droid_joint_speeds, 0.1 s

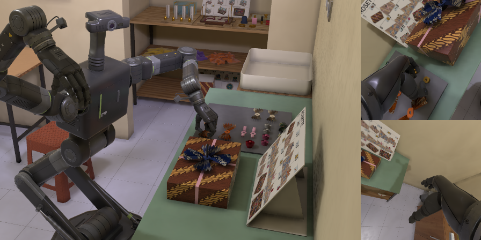R joints 19 125 28 73 120 -96 1, 352 -484 482, 0 0 -100, 100 0 0, 96, tips 15 -12 123, 21 106 124, 4 106 125, -13 107 122, -28 104 102. L joints 93 73 -92 135 55 -62 55, 422 230 43, 0 -1 -100, -96 26 0, 16, tips 17 -25 106, 17 -69 108, 7 -44 74, -10 -40 66, -22 -39 60. Torso joints 196. Base. Camera 1149 -1321 977, -43 78 -45, 87 49 1

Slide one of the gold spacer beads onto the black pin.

[0.00, 0.00, 0.00, 0.00, 0.00, 0.00, 0.00, 0.00, 0.000, 0.000, 0.000, 0.000, 0.000, 0.000, 0.000, 0.000, 0.000, 0.000, 0.000, 0.000, 0.000, 0.000, 0.000, -0.12, 0.05, -0.05, -0.02, -0.14, 0.12, -0.01, 0.83, 0.000, 0.000, 0.000, 0.000, 0.000, 0.000, 0.000, 0.000, 0.000, 0.000, 0.000, 0.000, 0.000, 0.000, 0.000, 0.000, 0.000, 0.000, 0.00]
